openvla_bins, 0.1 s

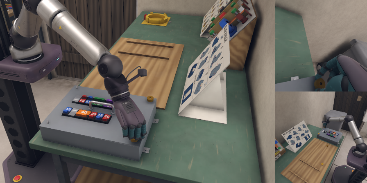R -8 145 824, -1 82 57, 57 47 -68, 7, tips 10 30 125, 24 59 125, 7 45 70, -10 41 62, -22 41 56. Base. Camera 672, 1 -83 -56

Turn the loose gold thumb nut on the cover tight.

128 128 128 128 128 128 0 128 128 128 127 128 128 128 128 128 128 128 128 128 128 128 128 128 128
